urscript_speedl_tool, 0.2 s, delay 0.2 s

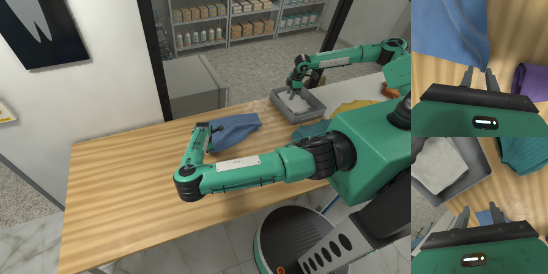R 476 780 1026, -2 100 8, -4 8 -100, 48. L -3 936 753, 12 97 21, 31 17 -94, 30. Base. Camera 990, -2 74 67, 100 2 0

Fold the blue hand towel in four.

speedl(in_tool([-0.034, -0.008, 0.018, -0.09, 0.03, -0.04]), a=5) # right
rq_move(144) # right
speedl(in_tool([0.009, -0.025, -0.088, -0.01, 0.01, 0.00]), a=5) # left
rq_move(175) # left
set_base([0.000, 0.000, 0.00])
